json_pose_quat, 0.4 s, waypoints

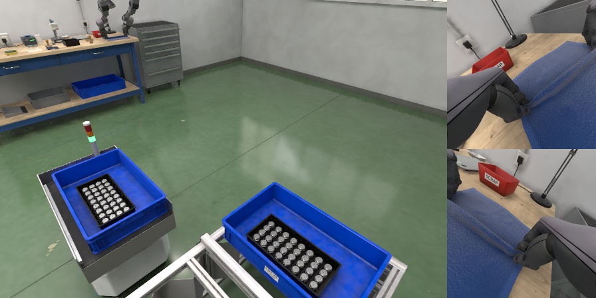R 563 -114 415, 1 17 -98, 98 19 4, 1, tips 15 35 125, 21 50 126, 5 52 126, -11 47 122, -28 48 110. L 562 117 415, 0 -18 -98, -98 18 -4, 3, tips 15 -33 125, 21 -50 126, 5 -52 125, -11 -47 121, -28 -49 109. Base. Camera -3012 1079 1046, 65 -51 -56, -62 -78 0
{"right": {"position": [0.563, -0.114, 0.415], "rotation": [0.053, -0.634, -0.768, -0.070], "gripper": 0.001, "thumb": [0.015, 0.035, 0.125], "index": [0.021, 0.050, 0.126], "middle": [0.005, 0.052, 0.126], "ring": [-0.011, 0.047, 0.122], "little": [-0.028, 0.048, 0.110]}, "left": {"position": [0.562, 0.117, 0.415], "rotation": [0.058, 0.636, -0.766, 0.072], "gripper": 0.003, "thumb": [0.015, -0.033, 0.125], "index": [0.021, -0.050, 0.126], "middle": [0.005, -0.052, 0.125], "ring": [-0.011, -0.047, 0.121], "little": [-0.028, -0.049, 0.109]}, "base": [0.000, 0.000, 0.000]}

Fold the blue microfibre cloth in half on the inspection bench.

{"right": {"position": [0.560, -0.115, 0.419], "rotation": [0.055, -0.635, -0.768, -0.068], "gripper": 0.000, "thumb": [0.018, 0.063, 0.115], "index": [0.020, 0.035, 0.119], "middle": [0.005, 0.045, 0.122], "little": [-0.029, 0.050, 0.109]}, "left": {"position": [0.559, 0.118, 0.419], "rotation": [0.060, 0.637, -0.766, 0.069], "gripper": 0.000, "thumb": [0.018, -0.061, 0.114], "index": [0.020, -0.035, 0.119], "middle": [0.005, -0.045, 0.122], "ring": [-0.010, -0.048, 0.121]}}
